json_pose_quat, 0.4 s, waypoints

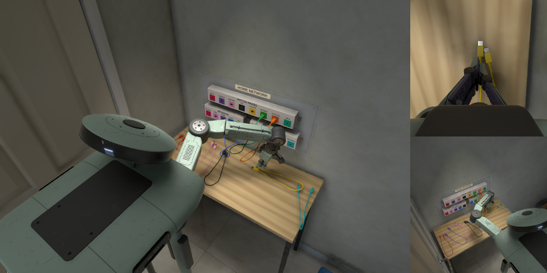R 766 -109 65, 2 26 -96, 99 -11 0, 0. Base. Camera -167 -499 1123, 59 48 -65, 59 -81 -6
{"arm": {"position": [0.766, -0.109, 0.065], "rotation": [0.091, -0.738, -0.661, -0.098], "gripper": 0.000}, "base": [0.000, 0.000, 0.000]}

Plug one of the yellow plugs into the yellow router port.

{"arm": {"position": [0.773, -0.088, 0.059], "rotation": [0.091, -0.739, -0.661, -0.099], "gripper": 0.027}}
